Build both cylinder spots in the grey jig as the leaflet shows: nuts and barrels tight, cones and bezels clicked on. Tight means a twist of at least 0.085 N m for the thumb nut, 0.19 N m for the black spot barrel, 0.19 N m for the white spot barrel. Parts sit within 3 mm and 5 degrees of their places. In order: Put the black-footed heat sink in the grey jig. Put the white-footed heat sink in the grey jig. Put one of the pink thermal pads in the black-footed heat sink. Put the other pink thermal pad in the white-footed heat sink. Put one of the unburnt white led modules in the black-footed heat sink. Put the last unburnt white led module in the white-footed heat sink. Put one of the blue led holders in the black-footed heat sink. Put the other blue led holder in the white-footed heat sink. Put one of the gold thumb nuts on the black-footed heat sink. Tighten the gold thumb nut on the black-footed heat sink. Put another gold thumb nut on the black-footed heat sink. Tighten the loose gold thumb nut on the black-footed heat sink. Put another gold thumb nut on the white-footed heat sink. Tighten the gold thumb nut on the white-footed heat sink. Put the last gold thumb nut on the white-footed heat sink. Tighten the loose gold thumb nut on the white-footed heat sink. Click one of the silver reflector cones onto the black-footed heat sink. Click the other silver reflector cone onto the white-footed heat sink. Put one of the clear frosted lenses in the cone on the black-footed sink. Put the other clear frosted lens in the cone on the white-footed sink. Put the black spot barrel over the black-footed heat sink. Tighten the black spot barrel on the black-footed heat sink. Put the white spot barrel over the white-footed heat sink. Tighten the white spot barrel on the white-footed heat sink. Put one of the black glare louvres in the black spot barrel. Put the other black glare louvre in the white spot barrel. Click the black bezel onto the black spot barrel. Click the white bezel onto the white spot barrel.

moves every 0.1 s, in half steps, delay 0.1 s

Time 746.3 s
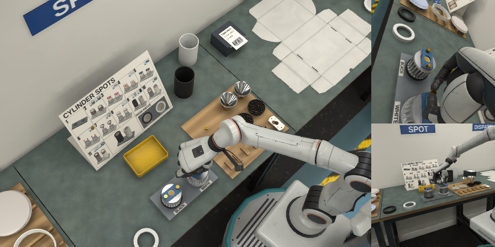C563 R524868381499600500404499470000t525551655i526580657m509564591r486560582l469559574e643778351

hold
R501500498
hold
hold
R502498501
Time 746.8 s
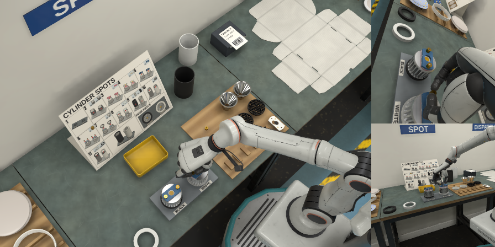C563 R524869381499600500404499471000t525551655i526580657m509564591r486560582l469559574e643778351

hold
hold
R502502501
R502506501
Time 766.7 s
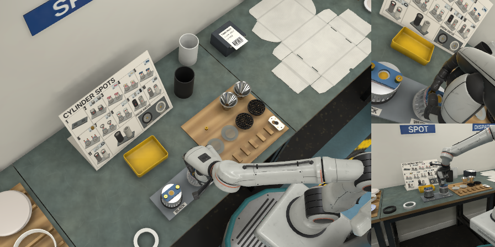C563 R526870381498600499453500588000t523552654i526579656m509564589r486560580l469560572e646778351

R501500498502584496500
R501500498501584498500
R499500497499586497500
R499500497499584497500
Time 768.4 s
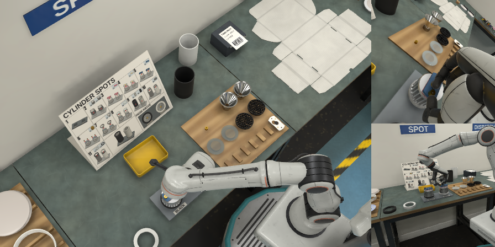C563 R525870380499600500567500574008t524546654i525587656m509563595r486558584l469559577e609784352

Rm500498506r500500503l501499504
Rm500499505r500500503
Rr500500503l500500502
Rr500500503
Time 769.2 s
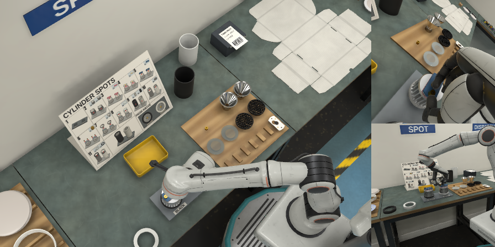C563 R525870380500600499562500579007t524547655i525588656m509561605r486557594l470555584e609784352

R503494504500424500500
R503496504499414502500
R504496502499414502500
R504496502501412503500
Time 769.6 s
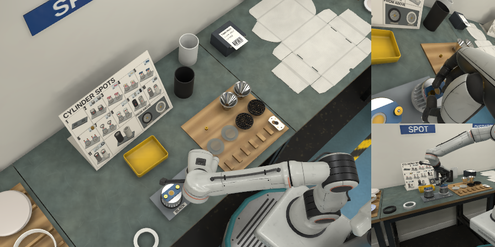C563 R525869381501600499510501600007t524547655i525588656m509561605r486557594l470555584e624780351

R503496504500412504500
R503496504498414504500
R501496503498418504500
R501496503499428506500
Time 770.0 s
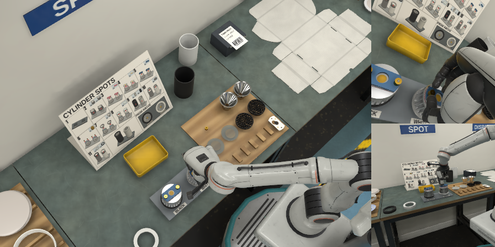C563 R525869381502600499446502584007t524547655i525588656m509561605r486557594l470555584e644778352

R501496503499442506500
R501496503500450504500
R501498503498454504500
R500498504498456504500
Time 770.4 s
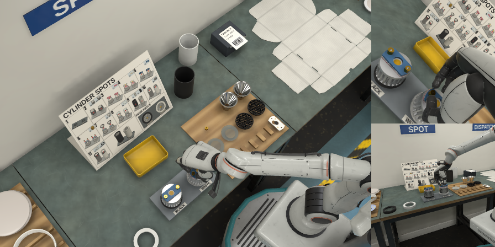C563 R525869381501600500415501552007t524547655i525588656m509561605r486557594l470555584e653778350

R500498504499458502500
R501498503499460502500
R501498503499460502500
R501498503499458502500
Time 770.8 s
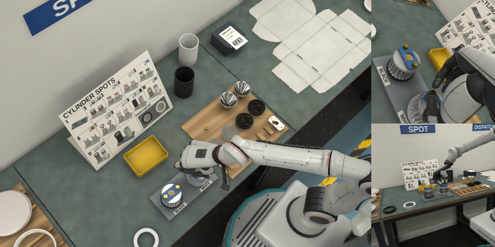C563 R525869381501600500402501522007t524547655i525588656m509561605r486557594l470555584e653778348

R499498502497456501500
R499498502497458501500
R499500502497458501500
R499502502499462502500
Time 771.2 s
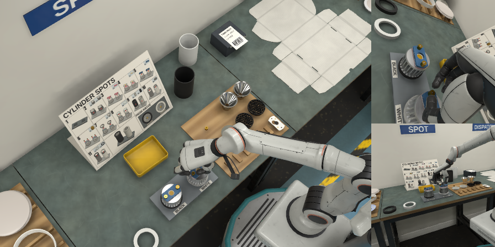C563 R524869381500600500401500489007t524547655i525588656m509561605r486557594l470555584e648778349

R499506502499470502500
R500504500499484502500
R502502501
R502500501498500499500
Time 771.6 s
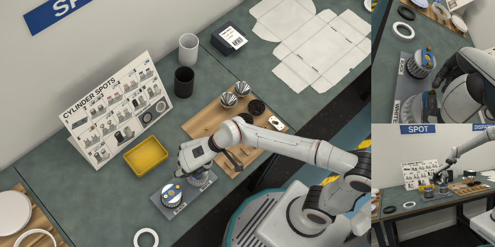C563 R524870381499600500404499470007t524547655i525588656m509561605r486557594l470555584e643778351

Rt500502500i500498500
Rt500505500i500495500
hold
Rt500504500i500495500
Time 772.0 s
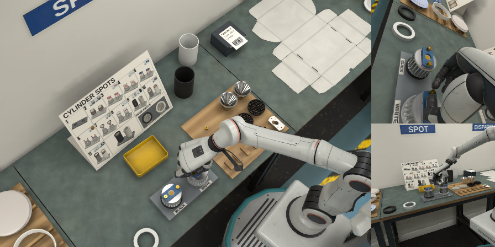C563 R524870381499600500404499471002t524550655i525585657m509561605r486557594l470555584e643778351

Rt500498500i500495500
Ri501495500
Rt501502498i501498498m500501500r499500499
Rt501507497i501495496m500500496r499500496l501501497
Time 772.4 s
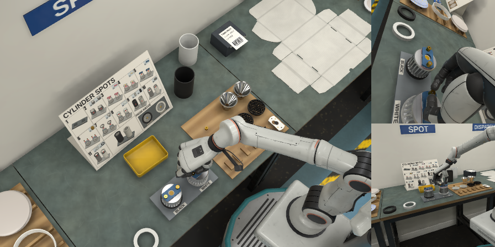C563 R524870381499600500404499471001t524549655i526581658m509561605r486557594l470555584e643778351

Rt501510496i501493495r500500496l501501496
Rt501508497m500500495r500500496
Rt501508497i501492497m500500495r500500496l501501496
Rr500500496
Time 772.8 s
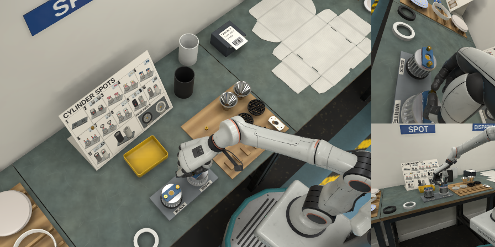C563 R524870381499600500404499471000t524552654i526580656m509562600r486557589l470556580e643778351

R503498499m500500496r500501496l501501497
Rt501506497i501494497m500500497l500500498
Rt500502499i500498499m500500499r500500501l500499500
Rt500499500i500501500m500500503l500500502
Rt500499500m500500503
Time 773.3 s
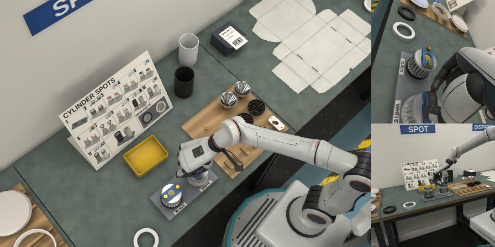C563 R524870381499600500404499471000t524551654i526580656m509562595r486558585l470557577e643778351

Rt500498500i500501500
Rt501498500i500502500
Rt500496500i499503499
Rt500498500i499503499
Ri500503500m500500503r500500503l500499502
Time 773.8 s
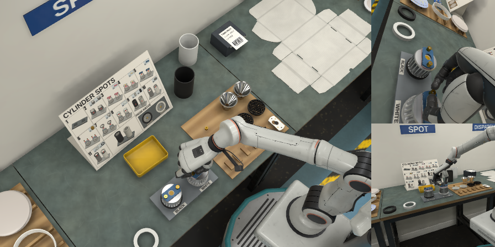C563 R524870381499600500404499471004t524548654i525584656m509562598r486557587l469557579e643778351

Rl501498504
Rm500500503r500500503
Rt500499500m499500503r500500503l500500503
Rm499500503r500500503l500500502
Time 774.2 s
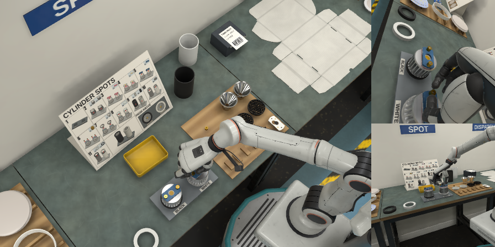C563 R524870381499600500404499471006t524547654i526587656m509562601r486557590l470555582e643778351

Rm500500503r500500503
Rm500501503
hold
hold
Rt500502500i499498500l500500501
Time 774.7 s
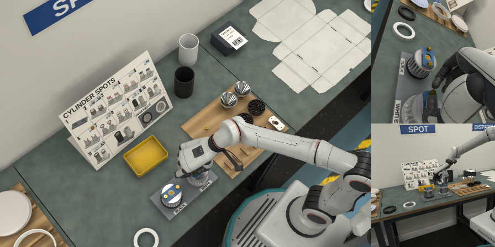C563 R524870381499600500404499471007t524546654i526587656m509562605r486557594l470555584e643778351

Rt500505500i500495500
hold
Rt500504500i500495500
Rt500498500i500495500
Ri500498500
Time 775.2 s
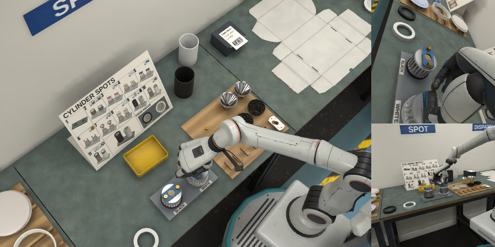C563 R524870381499600500404499471000t524551655i525582657m509562605r486557594l469555585e643778351

Rt501502499i501497498m500500499r500500499l501500499
Rt501506498i501495497m500500495r500500496l501501496
R502498501t501509497i501492496
Rt501507497i501493496m500500495r500500496l501501496
Rt501508497i502492496m500500496r499500496l501501496
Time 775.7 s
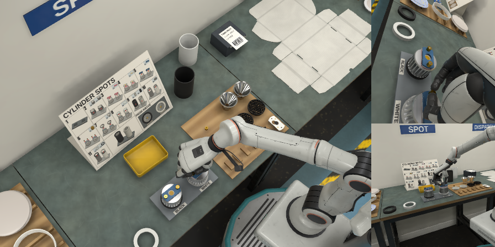C563 R524870381499600500404499471000t525551654i526580656m509562601r486557591l470556581e643778351

Rm500500496r499500496
Rm500500496r500501496l500501497
Ri501492496m500500496r500501496l500501497
Rm500500496r500501496l500501497
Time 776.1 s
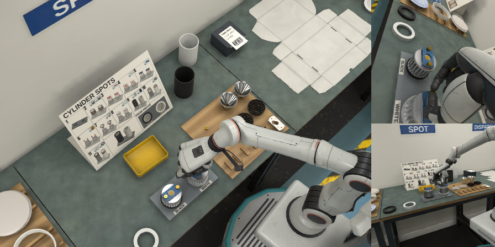C563 R524870381499600500404499471000t525552654i527580656m509562596r486557586l470557577e643778351

R502498501500502500500m500500496r500501496l500501497
R502498501500518500500
R503500499500538500500m500501497r499502498l500501498
R504500500500546500500
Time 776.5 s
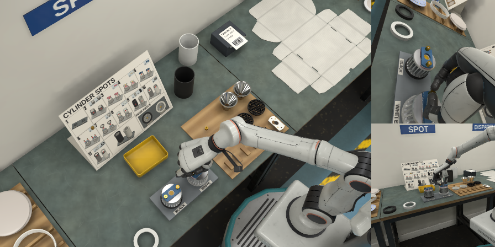C563 R524870382500600500403500476000t524552654i526580656m509562591r486559581l469559573e644778351

R504500500502548501500
R504500500502544501500m500501500r500502499
R504500500502540501500
R503500499502540501500
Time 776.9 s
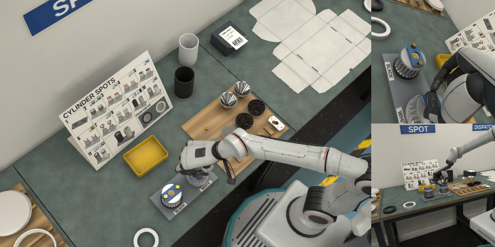C563 R525870382500600499401500511000t524552654i526580656m509564589r486560580l469560572e651778348

R503500499502540501500
R503500499500540500500
R503500499500542500500
R503500499502542501500
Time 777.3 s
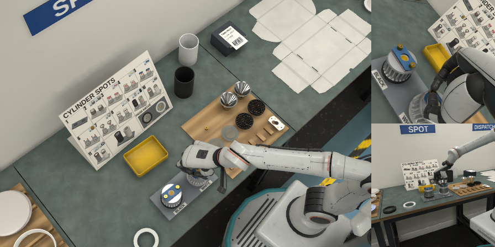C563 R525870382500600499409500541000t524552654i526580656m509564589r486561579l469560572e654779348

R503500499503546499500
R503500499501556498500
R500500500501564498500
R500500500501572498500
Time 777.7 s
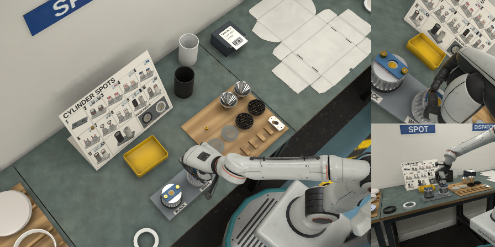C563 R525870382499600499430500572000t524552654i526580656m509564589r486561579l469560572e652778350

R501500498501580498500
R501500498501584498500
R501500498502584496500
R501500498500584496500
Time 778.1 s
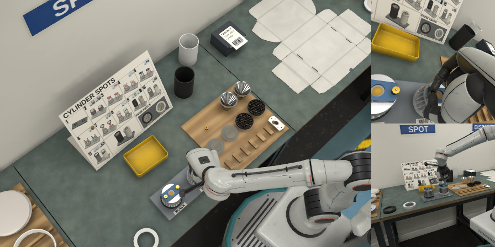C563 R526870381498600500483500598000t524552654i526580656m509564589r486561579l469560572e637778352

R499500497499586497500
R499500497499584497500
R501500498499584497500
R500500500499558497500
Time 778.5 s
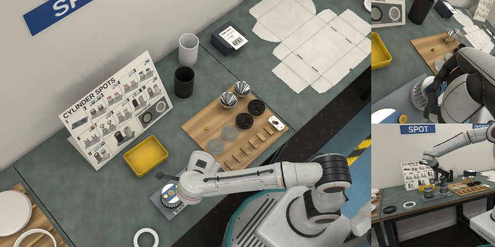C563 R525870380498600500545501589000t524552654i526580656m509564589r486561579l469560572e617781351

R500500500499524497500i501492497
Rt501503499i501497499
Rt500499500i500501500
hold
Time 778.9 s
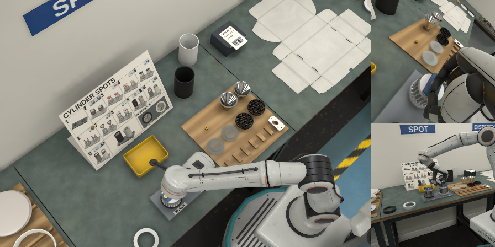C563 R525870380499600500567500575000t524552654i526580657m509564589r486561579l469560572e608784352

Rt500498500i500501499
Rt500498500i500502500
Rt500496500i499504500
Rt500497500i499504500
Rm500499502r500499502l500499502
Rm500499508r500500505
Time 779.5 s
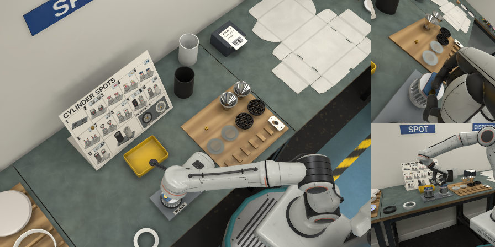C563 R525870380500600500567500575006t524547654i525585657m509564589r486561579l469560572e608784352

Rm500497511r500497508l501497507
Rm500498510r500499504l501499504
Rm500500507r500496506l501498507
Rm500500503r500498507l501499506
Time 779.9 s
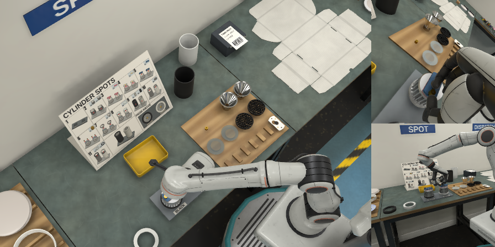C563 R525870380500600500567500575006t524547654i525587657m509561600r486559587l469557578e608784352

Rm500501503r500498505l501499505
Rr500500503
R502496501500490500500
R503490504498474499500r500501501l500500501
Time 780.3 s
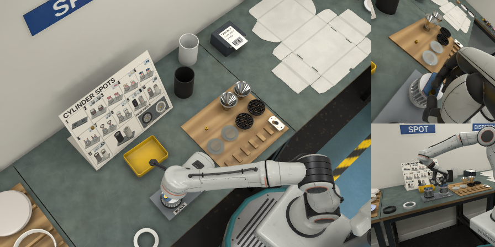C563 R525870380500600500567500575006t524547654i525587657m509562605r486556593l470556584e608784352

R503490504498450499500
R503494504500428500500
R504498502501416503500
R504496502499412502500
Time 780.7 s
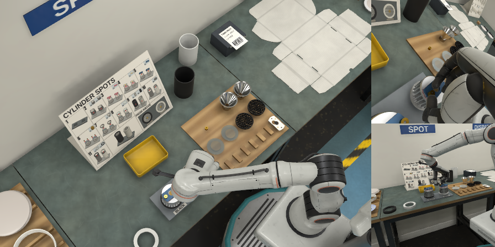C563 R525869381501600499536501593007t524547654i525587657m509562605r486557594l470556585e618781351

R504496502499414502500
R503496504500414504500
R501496503500414504500
R501496503498416504500
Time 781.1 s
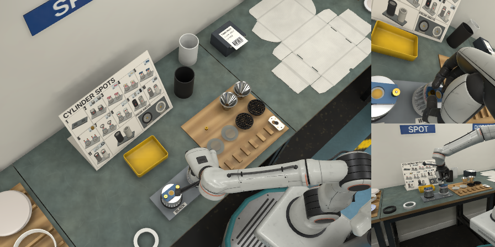C563 R525869381502600499470501595007t524547654i525587657m509562605r486557594l470556585e639778352

R501498503498426504500
R501496503499440506500
R501496503499450506500
R503498504498454504500
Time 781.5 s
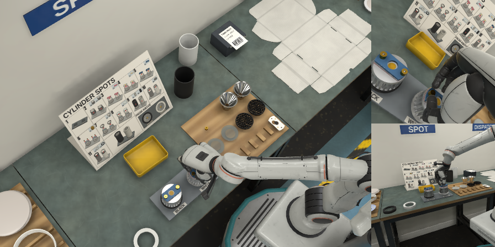C563 R525869381502600499423502564007t524547654i525587657m509562605r486557594l470556585e652778350

R501498503499456502500
R501498503499458502500
R500498504499460502500
R500498504499460502500
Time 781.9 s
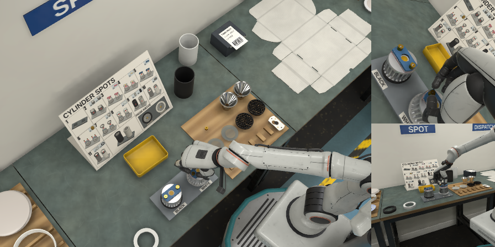C563 R525869381501600500406501534007t524547654i525587657m509562605r486557594l470556585e653779348

R499498502499458502500
R499498502497458501500
R499498502497458501500
R499500502497458501500
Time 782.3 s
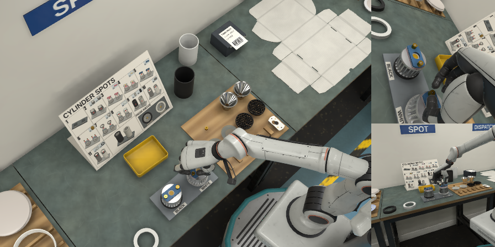C563 R525869381501600501400501502007t524547654i525587657m509562605r486557594l470556585e650778348

R500502500497462501500
R500506500497470501500
R500504500499482502500
hold
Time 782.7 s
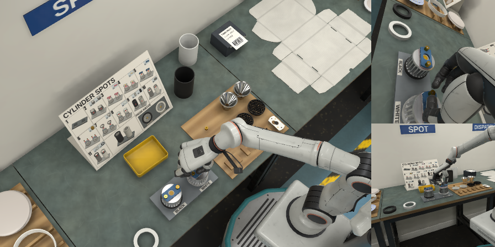C563 R524869381500600500404500474007t524547654i525587657m509562605r486557594l470556585e644778351

R502500501
Rt500501501i500498500
Rt500505501i500495500
hold
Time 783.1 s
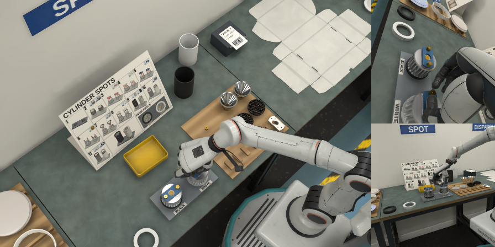C563 R524870381499600500404499471006t524547654i525587657m509562605r486557594l470556585e643778351

Rt501504500i501495500
Rt501498500i501495500
Rt500500499i500499499
Rt500504497i500496497m500500498r500500497l501500498
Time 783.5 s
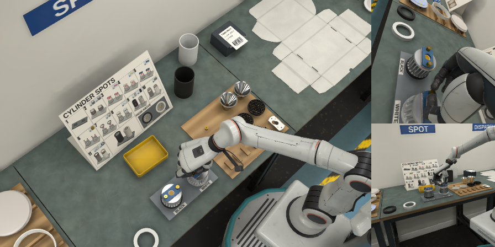C563 R524870381499600500404499471001t525549655i526581658m509562605r486557594l470556585e643778351

Rt501508496i501494496m500499495r500500496l501500496
R502498501500498500500t501509496i501492496r500500496
Rm500500495r500500496l501501496
R502498501500500500500m500500495r500500496l501501496
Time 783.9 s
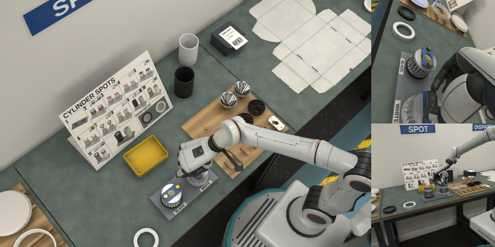C563 R524870381499600500404499471000t524552654i526580656m509561600r486557590l470556581e643778351

Ri501492496m500500496r500500496
Rt501508497m500500496r500501496l500501497
R503498499500502500500m500500496r499501496l500501497
R503498499500516500500m500500496r499501496l500501497
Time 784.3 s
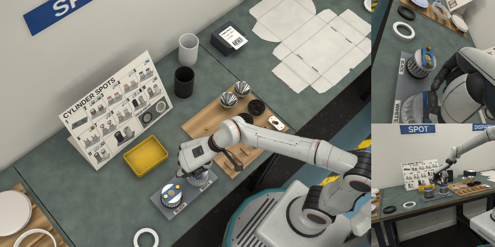C563 R524870381500600500404500471000t524552654i526580656m509562594r486558584l470557576e643778351

R502498501500536500500m500501497l500501497
R504500502500546500500m500501497r500502498
R504500500502546501500
R504498500501544503500m500502499r500502499l500501499
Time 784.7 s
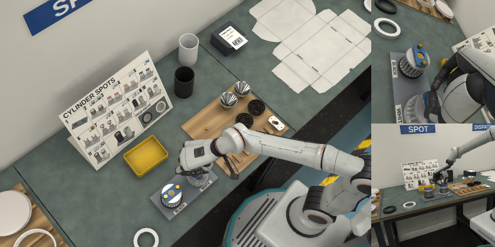C563 R524870382500600499400500498000t523552654i526580656m510562590r486559581l469559573e648778349

R503498499501542503500
R503498499500540500500r499502499
R503500499500540500500
R502500501502540501500
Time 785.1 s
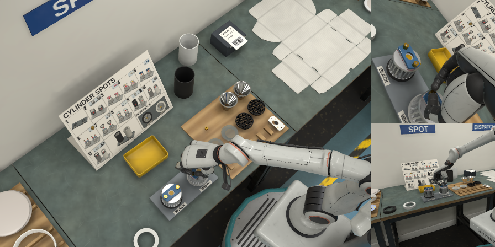C563 R525870382500600499405500530000t523552654i526580656m509564589r486561580l469560572e653779348

R503498499503540499500
R503498499501542498500
R502500501500546500500
R502500501501554498500
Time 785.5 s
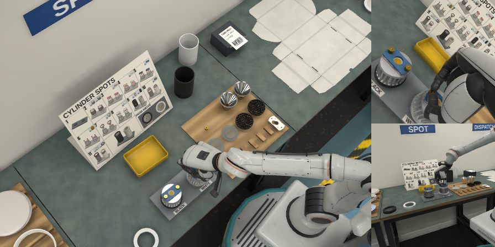C563 R525870382499600499419500558000t523552654i526580656m509564589r485561580l469560572e654779349

R503500499503562499500
R501500498503572499500
R501500498501580498500
R500500500501584498500
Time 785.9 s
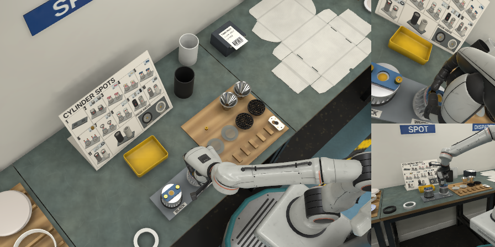C563 R526870381498600499458500591000t523552654i526580656m509564589r485561580l469560572e647778351

R501500498502584496500
R501500498500584496500
R501500498499584497500
R501500498499584497500
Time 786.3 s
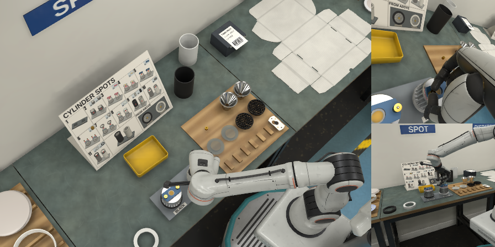C563 R526870381498600500521500598000t523552654i526580656m509564589r485561580l469560572e627779351

R501500498499584497500
R498500499499562497500
R500500500499530497500t503508497
Rt502504499i501496499
